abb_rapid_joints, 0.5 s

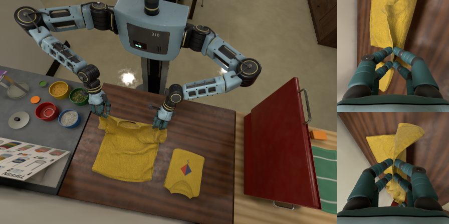R joints 103 63 -115 132 59 -54 -93, 460 -158 981, 48 22 -85, -88 19 -44, 0, tips 19 -7 132, 19 9 132, -19 7 132, -19 -8 133. L joints 107 55 -120 130 -121 52 -86, 462 128 979, 47 -23 -85, -88 -18 -43, 0, tips 19 6 131, 19 -8 133, -19 -8 133, -19 7 133. Torso joints 737. Base. Camera 711 149 1783, -39 2 -92, -19 98 10
T_ROB_R: MoveAbsJ [102.8,63.4,-115.5,131.9,58.6,-54.2,-92.6], vmax, fine, tool0;
T_ROB_R: g_MoveTo 0.0;
T_ROB_R: Set_thumb [19.5,-6.7,132.4];
T_ROB_R: Set_index [18.6,8.9,132.3];
T_ROB_R: Set_middle [-18.6,7.2,132.2];
T_ROB_R: Set_ring [-18.6,-8.4,132.6];
T_ROB_L: MoveAbsJ [106.9,55.0,-119.9,130.0,-121.5,52.3,-85.9], vmax, fine, tool0;
T_ROB_L: g_MoveTo 0.0;
T_ROB_L: Set_thumb [19.3,6.5,131.1];
T_ROB_L: Set_index [18.6,-7.8,133.1];
T_ROB_L: Set_middle [-18.6,-7.5,133.0];
T_ROB_L: Set_ring [-18.6,7.2,133.0];
Set_torso [737.4];
Set_base [0.0,0.0,0.0];

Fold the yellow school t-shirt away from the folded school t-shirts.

T_ROB_R: MoveAbsJ [97.8,63.5,-122.0,137.2,53.6,-55.3,-88.6], vmax, fine, tool0;
T_ROB_R: Set_thumb [19.0,23.1,112.6];
T_ROB_R: Set_index [18.6,-31.5,101.6];
T_ROB_R: Set_middle [-18.6,-31.4,102.5];
T_ROB_R: Set_ring [-18.6,30.8,102.6];
T_ROB_L: MoveAbsJ [100.1,54.6,-124.1,135.3,-127.1,54.6,-81.1], vmax, fine, tool0;
T_ROB_L: Set_thumb [18.8,-20.1,114.4];
T_ROB_L: Set_index [18.6,33.4,101.0];
T_ROB_L: Set_middle [-18.6,33.3,101.1];
T_ROB_L: Set_ring [-18.6,-34.2,100.1];
